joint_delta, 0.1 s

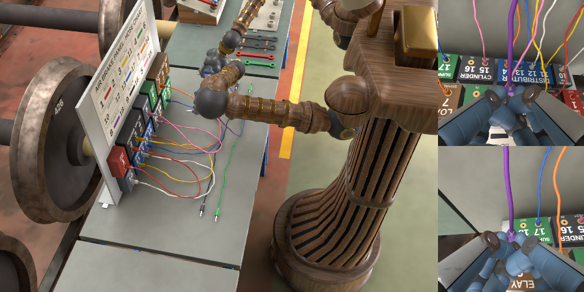R joints 54 105 -116 120 58 -57 45, 705 -299 209, 46 -10 -89, 74 59 32, 0, tips 0 28 134, -29 2 101, 4 16 175, -15 -4 174. L joints 17 105 -112 117 60 -78 73, 674 -11 256, 57 11 -82, -70 60 -40, 0, tips 0 -28 134, -29 -2 101, 4 -16 175, -15 4 174. Torso joints 440. Base. Camera 221 1337 1705, 17 -62 -77, -98 -22 -4

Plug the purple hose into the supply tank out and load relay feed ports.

R478461469435481553436500t500506488i504498513m492488492r512509492 L495497496481486538455500t500494487i504502512m492512493r512493493 T497 B500500500
